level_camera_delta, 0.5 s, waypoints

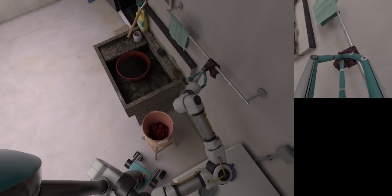R 264 904 586, 52 24 82, 79 -49 -36, 3, tips 0 -11 194, 7 -1 198, -5 -2 199. Base. Camera 2230, -8 90 42, 100 9 0

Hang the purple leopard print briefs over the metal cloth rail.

R515517508504498497562t500528488i451477468m549476466 B500500500
